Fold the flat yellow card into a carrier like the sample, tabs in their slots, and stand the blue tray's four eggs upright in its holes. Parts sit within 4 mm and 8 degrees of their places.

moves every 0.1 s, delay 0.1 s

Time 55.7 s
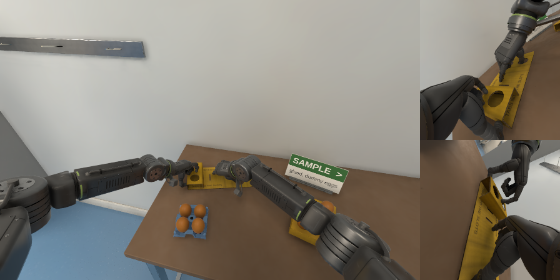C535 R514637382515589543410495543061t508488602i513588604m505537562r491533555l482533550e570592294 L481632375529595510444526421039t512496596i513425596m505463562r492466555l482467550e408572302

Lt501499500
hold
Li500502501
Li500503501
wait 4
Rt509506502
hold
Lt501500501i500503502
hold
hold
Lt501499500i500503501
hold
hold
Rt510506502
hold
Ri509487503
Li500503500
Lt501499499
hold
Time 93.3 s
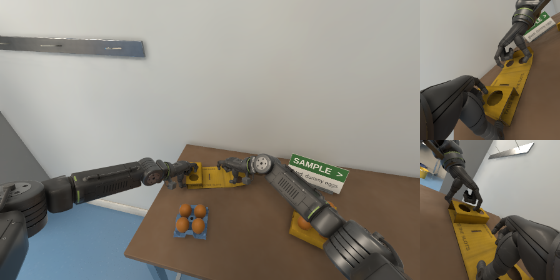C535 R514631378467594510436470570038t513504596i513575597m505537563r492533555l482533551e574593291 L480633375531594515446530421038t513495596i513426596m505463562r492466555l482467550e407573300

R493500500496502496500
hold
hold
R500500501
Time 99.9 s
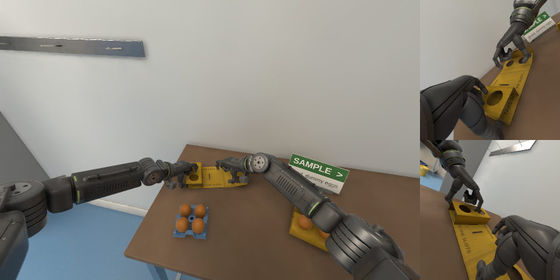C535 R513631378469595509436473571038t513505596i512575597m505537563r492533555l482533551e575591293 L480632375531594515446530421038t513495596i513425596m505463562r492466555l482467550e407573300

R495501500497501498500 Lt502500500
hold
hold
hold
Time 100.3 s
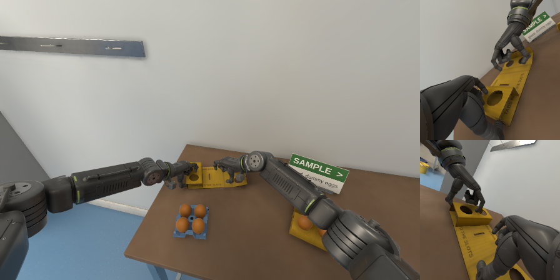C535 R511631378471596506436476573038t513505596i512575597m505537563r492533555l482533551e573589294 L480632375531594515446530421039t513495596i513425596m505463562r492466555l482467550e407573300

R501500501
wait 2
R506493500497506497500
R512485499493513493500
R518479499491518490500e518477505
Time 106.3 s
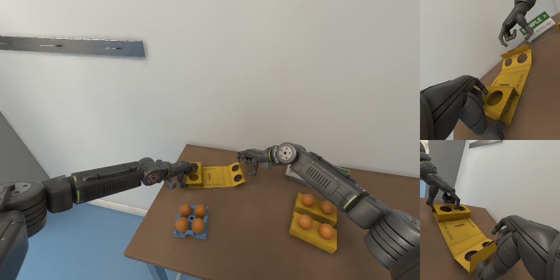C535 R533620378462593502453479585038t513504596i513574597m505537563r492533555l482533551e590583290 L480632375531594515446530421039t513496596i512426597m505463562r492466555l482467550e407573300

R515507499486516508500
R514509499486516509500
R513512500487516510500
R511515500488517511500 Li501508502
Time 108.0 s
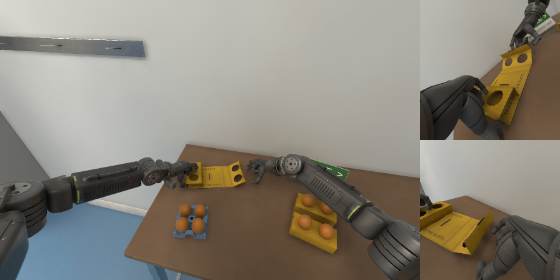C535 R539631377443582493489500599038t513504596i513574597m505537563r492533555l482533551e591587287 L480632375531594515446530421038t513495596i513426596m505463562r492466555l482467550e407573300

R493506501 Li500507503
R492502500 Lt501500501
R491495500
R489491500
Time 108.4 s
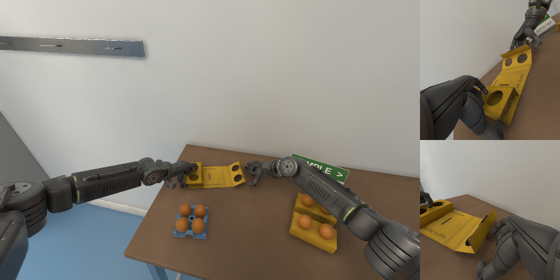C535 R537632377443582493489500599038t513504596i513574597m505537563r492533555l482533551e590588287 L480632375531594515446530421039t513496596i513426597m505463562r492466555l482467550e407573300

R488488501
R487488501
R486489500
R486491500e499493504
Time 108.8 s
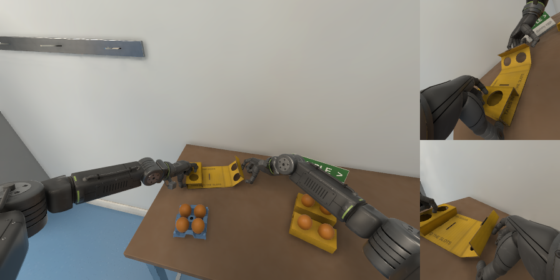C535 R533629377443582494489500599038t513504596i512574597m505537563r492533555l482533551e590587288 L480632375531594515446530421039t513496596i512426597m505463562r492466555l482467550e407573300

R487493500502496498500 Lt501499499
R489493501504493495500i501501500
R490494501505490493500
R491495501506489492500
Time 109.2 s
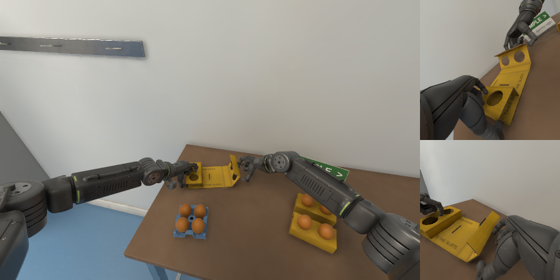C535 R529626377446584493484498599038t513504596i512574597m505537563r492533555l482533551e589585290 L480632375531594515446530421039t513496596i512426597m505463562r492466555l482467550e407573300

R491496501508488492500
R491496501510487493500 Lt502499500
R491497501511487494500
R492497501511486494500
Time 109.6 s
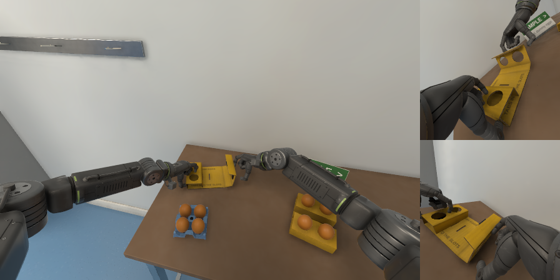C535 R527624377454589495471491595039t513504596i513574597m505537563r492533555l482533551e587584291 L480632375531594515446530421038t513495596i512426597m505463562r492466555l482467550e407573300

R492499501511486494500
R492499502512486494500
R492501502513486495500
R492501503513486496500
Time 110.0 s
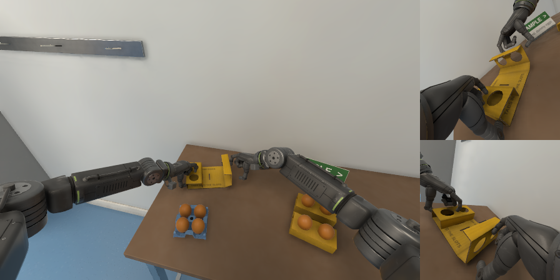C535 R525624377460592499457482589039t513504596i513575597m505537563r492533555l482533551e586584292 L480632375531594515446530421038t513495596i513426597m505463562r492466555l482467550e407573300

R493502503512487497500
R493502503511488498500
R494503502511488498500 Li501508502
R494503502510489499500
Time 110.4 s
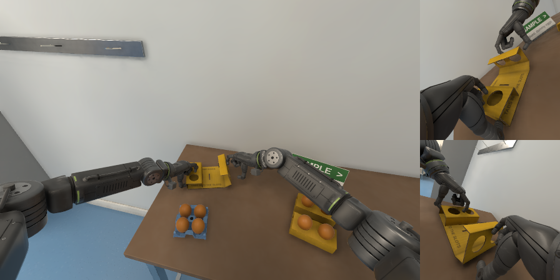C535 R522624378463593507443471577038t513504596i513574597m505537563r492533555l482533551e584586292 L480632375531594515446530421038t513495596i513425597m505463562r492466555l482467550e407573300

R496502502507492499500
R498502501504496500500
hold
hold
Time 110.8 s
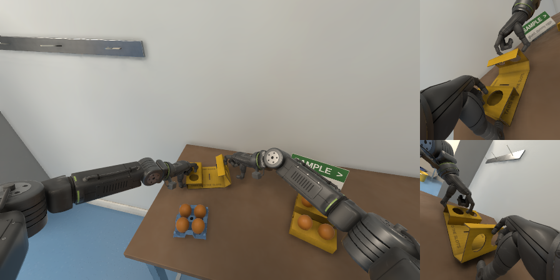C535 R521625379463592512436466569038t513504596i513574597m505537563r492533555l482533551e582588292 L480632375531594515446530421038t513495596i513426596m505463562r492466555l482467550e407573300

Li500508502
hold
R497501501501500500500
R492502501502499501500 Lt501500501
R491506501504498502500
R494512501506497504500i500501500
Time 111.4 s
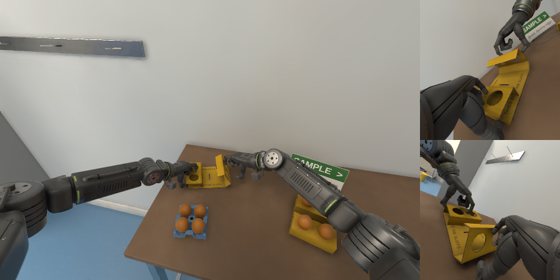C535 R520625379463592513436465569038t513504596i513574597m505537563r492533555l482533551e582588291 L480632375531594515446530421039t513496596i513425596m505463562r492466555l482467550e407573300

R498518502507497506500 Li500508503
R501522502507496507500
R500520502506496506500 Lt501499500
R498516501
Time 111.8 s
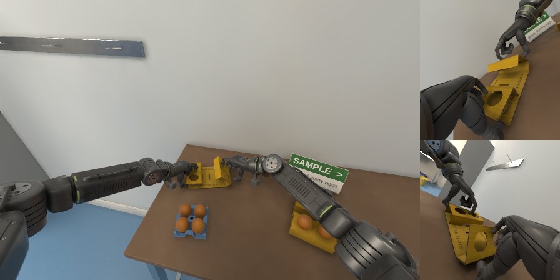C535 R518629379457589518436456563039t513504596i513575596m505537563r492533555l482533551e578593290 L480632375531594515446530421039t513496596i512426596m505463562r492466555l482467550e407573300

R495510501501500500500
R495505500496503496500 Lt502499499
R494500499493505493500i500499500 Li501508502
R494496499490505491500e508480510 Lt501499499
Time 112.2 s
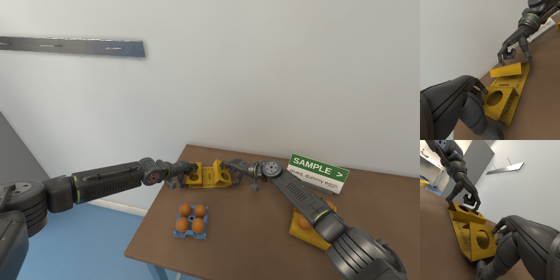C535 R517633379455587519436454562039t513504596i513575596m505537563r492533555l482533551e576596289 L480632375531594515446530421039t513496596i512426597m505463562r492466555l482467550e407573300

R493495499491504491500
R493495499492503493500i500499501 Lt501499500
R492497499494503494500
R491498499494502495500
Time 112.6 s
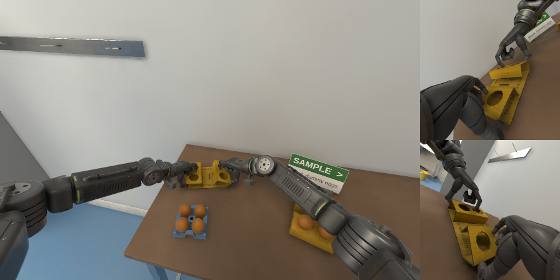C535 R515631378465593513436466569039t510504596i513575597m505537563r492533555l482533551e578590292 L480632375531594515446530421038t513496596i513426596m505463562r492466555l482467550e407573300

R490499500495502495500t504501500i500498500
R490500500495502496500 Lt502499500i501508503
R492500500t506501500
hold
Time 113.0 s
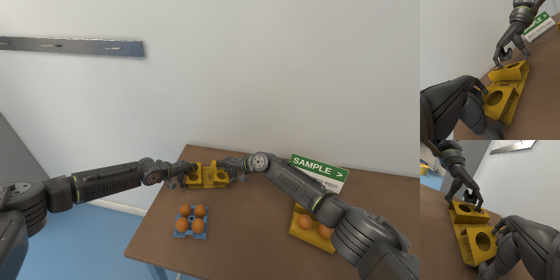C535 R513630378470595508436474572038t510505596i513574597m505537563r492533555l482533551e576586294 L480632375531594515446530421038t513496596i513426596m505463562r492466555l482467550e407573300

Rt506500500
Li500508503
R499501500t505499500
Rt504499500i500500499
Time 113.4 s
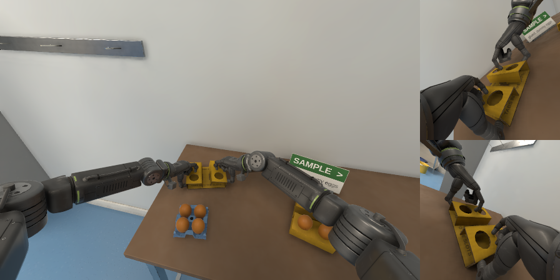C535 R512630378471596507436476573037t513505596i513573597m505537563r492533555l482533551e576586295 L480632375531594515446530421039t513495596i513426596m505463562r492466555l482467550e407573300

hold
hold
Lt501499500
Rt502500501i499500501
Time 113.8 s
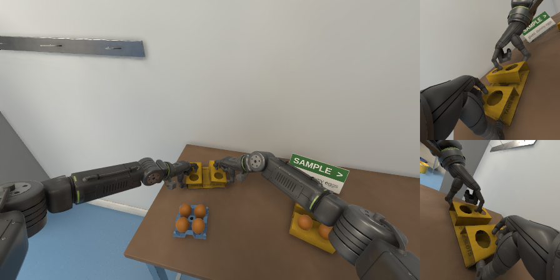C535 R512631378471596507436476573038t514505596i513574596m505537563r492533555l482533551e576586295 L480632375531594515446530421038t513495596i513425597m505463562r492466555l482467550e407573300

R499501501
R499502501500499500500
R499503502t502500500
R499504501i500501500
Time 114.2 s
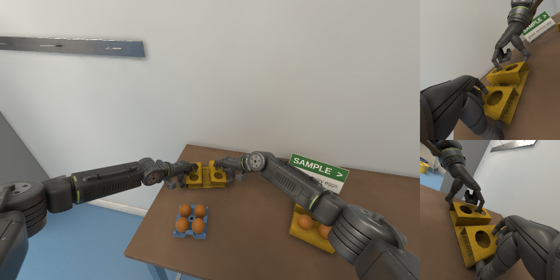C535 R512631378471596507435476572039t514504596i512574597m505537563r492533555l482533551e575586295 L480632375531594515446530421038t513495596i513425597m505463562r492466555l482467550e407573300

R499504501t501500500
R499505501 Lt501498500i500508502
R499505501t500501500i501501500
R499505501
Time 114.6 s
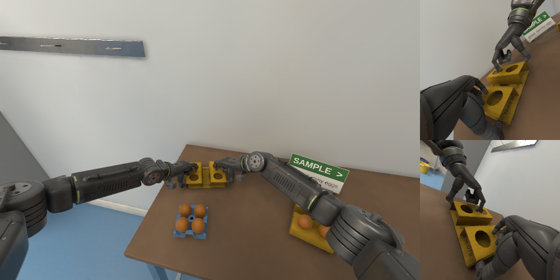C535 R511631378471596506435476572039t514504596i512574597m505537563r492533555l482533551e575586295 L480632375531594515446530421038t513495596i512425597m505463562r492466555l482467550e407573300

hold
Rt499501500
Ri500500501
hold
Li501509502
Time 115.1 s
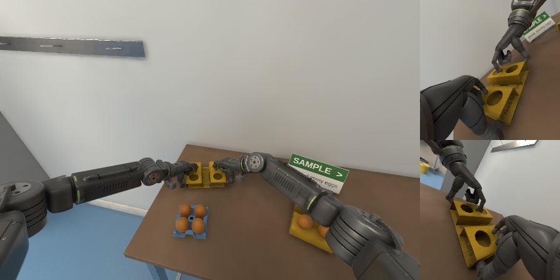C535 R511632378471595507435475572038t513504596i513574596m505537563r492533555l482533551e574587295 L480632375531594515446530421038t513495596i512425597m505463562r492466555l482467550e407573300

hold
R501500501499502500500 L500509499
R505492503497505500500 L498498500495498502500
R508485505495510501500t500500499 L495488502493494501500
R510483507492515501500 L492485505491488500500t502498500
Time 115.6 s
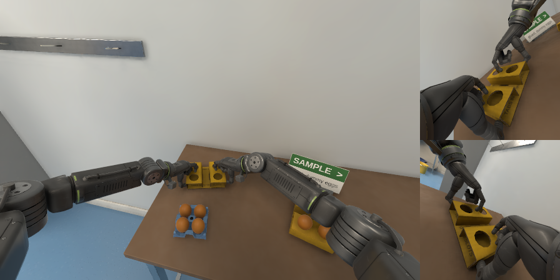C535 R511631378471595507437476573038t513505596i513574597m505537563r492533555l482533551e575586295 L480632375531594514446529421038t513495596i513426597m505463562r492466555l482467550e407573300

R510486506491520502500 L490485506490482499500
R510490504490522502500t500500501 L490487505489479498500t500501500i500496499
R510493505490523503500t500500501 L490492505489478497500t498502500i499493498
R510496506490523503500e498490505 L491495506489478497500i499493498
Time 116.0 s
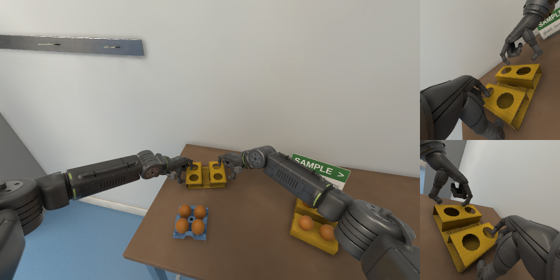C536 R514627379470595503453482586038t513505595i513575597m505537563r492533555l482533551e578582294 L477628376530595509460521411033t514494596i513433598m505463562r492466555l482467550e405571298

R510498507490523503500 L491497507490478497500
R510500507490522502500 L492497508490478497500e507499505
R509506505490521502500 L492500507490478497500e509500506
R506516504492518502500 L494506506491479497500e511501507
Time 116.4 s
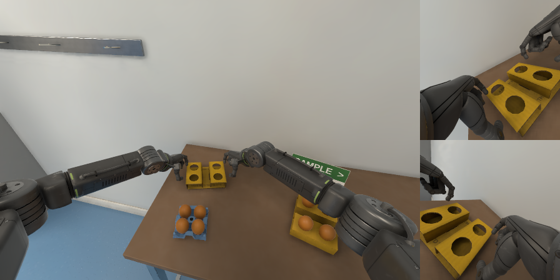C536 R518626382468595500477492597038t513505596i513575597m505537563r492533555l482533551e577580295 L474627378532595505484510402038t513495596i512426596m505463562r492466555l482467550e406572298

R501526502494513502500 L497512505492483498500e513506506
R497529501 L503518503
R493524499 L506518501
R492515498 L509513499
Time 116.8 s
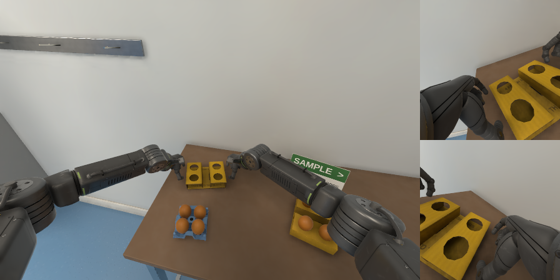C536 R518633383465594498493500600038t513505596i513575597m505537563r492533555l482533551e573581296 L473630380534594502505501400038t513495596i512426596m505463562r492466555l482467550e409573300

R492507498 L508507499500499500500
R493501498 L509501499
R493500498 L508500499
R493499498 L509500499
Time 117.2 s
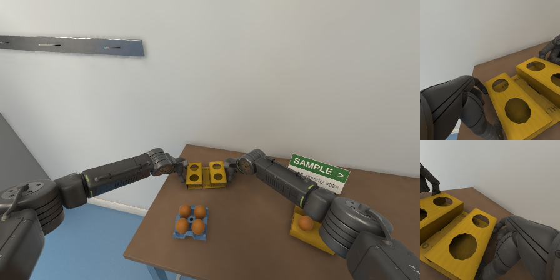C536 R516637383466594498494500600038t512505596i513575597m505537563r492533555l482533551e570583296 L475633381534594502506500400038t511495596i512426596m505463562r492466555l482467550e412575301

R492500498 L509500499t503500500
R492500498500500500500t504500500i501499500 L509500499i502500501
Rt505499500 Lt505501501
Rt506499500i502499500 L509500498t506501501i502501501
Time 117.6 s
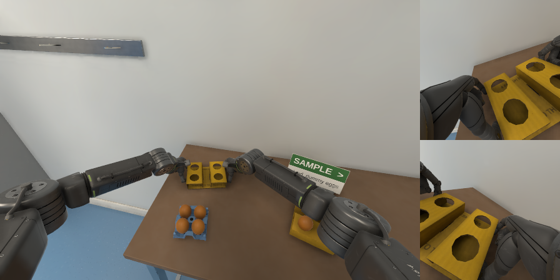C536 R515637383466594498495500600038t509505596i511575597m505537563r492533555l482533551e570583297 L476633381534594502507500400038t509495595i511425596m505463562r492466555l482467550e413576301

Rt507499500 Lt508502501i503501501
Rt508499500i503499500
R492499497 Lt509502501i503502501
Rt509499500 Lt510502501
Rt510499501 Lt511502501i504502501
Rt511499501i504498501 Lt512502501
R491499498 L510501499
Rt512499501 L512501499t513502500
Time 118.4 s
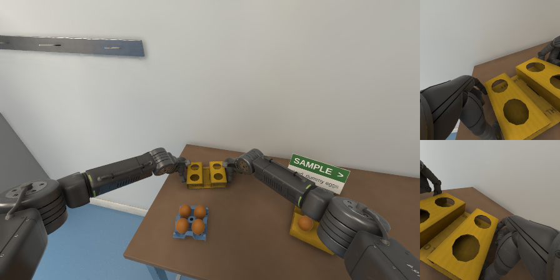C536 R515637383467594498495501600038t509505595i511575596m505537563r492533555l482533551e569583297 L476633381534594502507500400038t509495596i511426597m505463562r492466555l482467550e413576301

R490500499t513499501 L513501499t514502500
R489500499t514499501i505497501 L514501499i505501501
R488500498 L514501499t515501500
Rt515500500 Lt516501500
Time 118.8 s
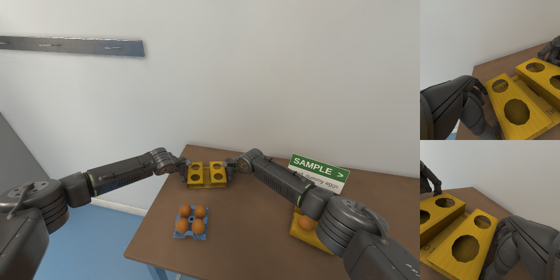C536 R515637384467594498495501600038t509504596i511574596m505537563r492533555l482533551e569583297 L476633382533594502507500400038t509496596i511426596m505463562r492466555l482467550e414576302

Rt516500500
Rt517500500 Lt517501500
Ri506498501 Lt518501500i506501502
Rt518500500
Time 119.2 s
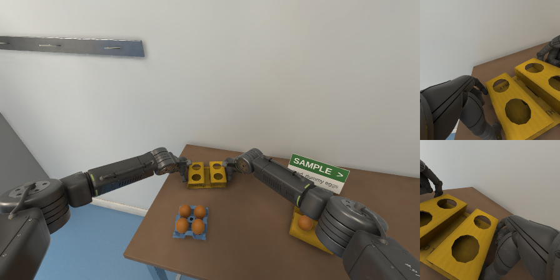C536 R515637384467594498495501600038t509504596i511574597m505537563r492533555l482533551e568583297 L477633382533594502507500400038t509496596i511426596m505463562r492466555l482467550e414576302

Rt519500500 Lt519500499
Lt519500499i506500501
Lt519500499
Rt519501499 Lt519500499
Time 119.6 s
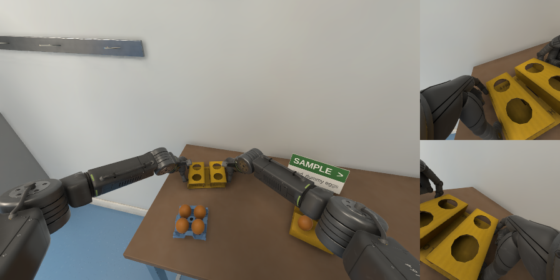C536 R515637384467594498495501600039t510504596i512574597m505537563r492533555l482533551e569583297 L477633382533594503507500400038t510496596i513426597m505463562r492466555l482467550e414576302

Ri507498501 Lt520500499
hold
Rt519501499
Lt520500499i504501501
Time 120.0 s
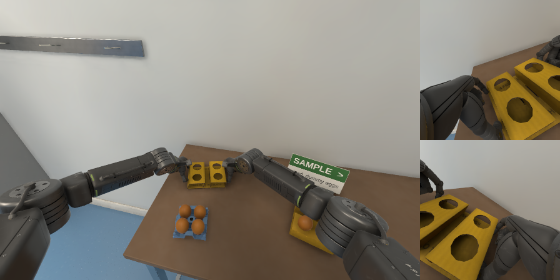C536 R515637384467594498495500600039t511504596i513574597m505537563r492533555l482533551e569583297 L477633382533594503507500400038t511495596i513426597m505463562r492466555l482467550e414576302

Rt519501499
R488499497 L511500498
R490499498500500501500 L509500498
R493499498t519501499 L506500499500502499500t521500499
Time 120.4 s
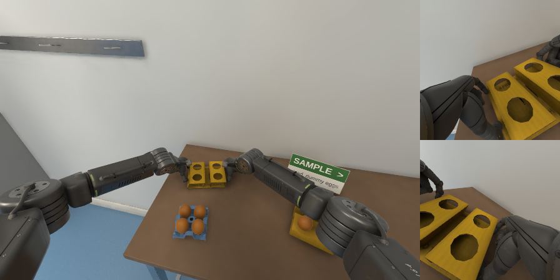C536 R515637384467594498495500600039t511504596i513574597m505537563r492533555l482533551e569583297 L477633382533594503507500400038t511495596i513426597m505463562r492466555l482467550e414576302

R496499498t520501498i505497500 L503500499
R499499498 L500500498
R502499498i502497500 L498500498t518500498
R504498498 L497500497i501500500
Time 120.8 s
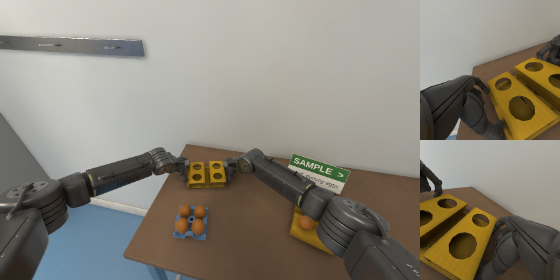C536 R516637384467594498495501600039t514504596i516574597m505537563r492533555l482533551e569583297 L476634382534594502505500400039t514496596i515426597m505463562r492466555l482467550e413576301

R503498498i498500500 L498499498t516500498i499500500
Rt514500499i497502500 L500499498t512500499i497499499
Rt511500499i497502500 Lt509500499i496499499
Rt509500500i497502500 Lt506501500
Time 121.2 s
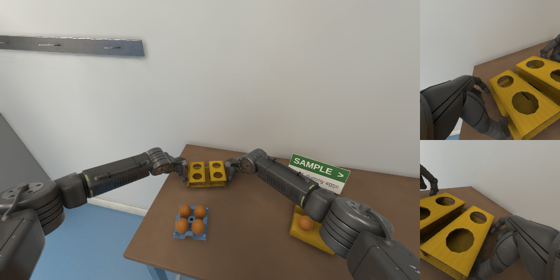C536 R518637384466594498494500600037t521505595i516573597m505537563r492533555l482533551e571583296 L474634381534594502505500400038t523495595i516426597m505463562r492466555l482467550e412576300

Rt507500500i498501500 Lt505501500
Rt506499500 Lt504501500
Rt505499500 Lt503501500
Rt504500500 Lt502501500
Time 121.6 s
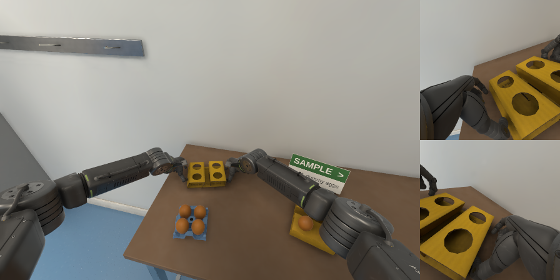C536 R518637384466594498494500600039t522504596i513574597m505537563r492533555l482533551e571583296 L474634381534594502505500400039t522496596i513425597m505463562r492466555l482467550e412576300

R498498498t503500500 L501499498500498500500t502500501
R498498497501500501500t502500500 L499498497t501500501
R500498497t501500501 L497498497500498500500t501500501
R503498498t500500501 L496498497t500499500
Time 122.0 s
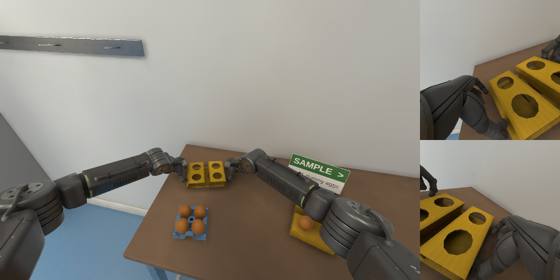C536 R517637383466594498494500600039t521504596i513574597m505537563r492533555l482533551e571583296 L474633381534594502506500400040t520497596i513425597m505463562r492466555l482467550e412576300

R504498499t499500500 L496498498t499499500
R504497499t493501500 L497497498t494499499
Rt492501499 Lt493500499
R502498498
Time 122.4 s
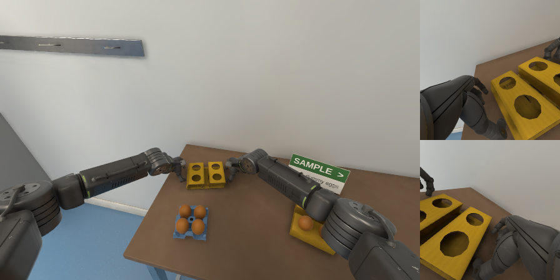C536 R518636384465594498494500600039t517504597i513574597m505537563r492533555l482533551e572583296 L473633381534594502507500400039t517496596i513425597m505463562r492466555l482467550e411575300

hold
L500499499t499500500
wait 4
R500498497 L500498497
R501497496 L501497496
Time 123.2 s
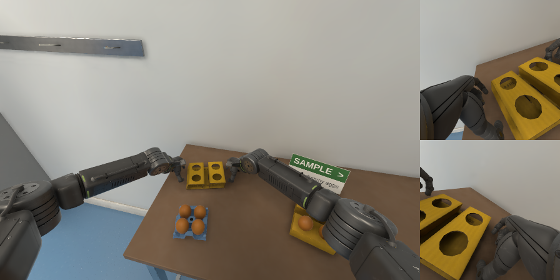C536 R518636384465594498494500600038t513505596i513574597m505537563r492533555l482533551e572583296 L472633381534594502507500400039t513496596i513425597m505463562r492466555l482467550e410575300

hold
R501498497
hold
hold
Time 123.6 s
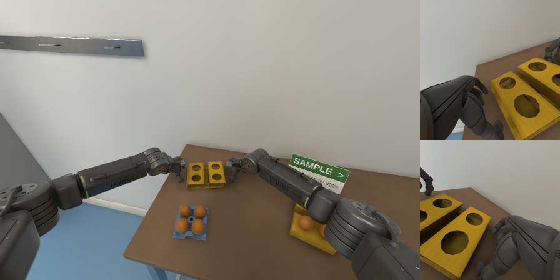C536 R519636383465594498494500600038t513505596i513574597m505537563r492533555l482533551e573583296 L472632380534594502507500400039t513496596i513425597m505463562r492466555l482467550e410575300

hold
Lt500501502i500500503
Lt501507507i499492507
Lt501511507i500490507
Lt501511505i501488503
Lt501507502i501496502
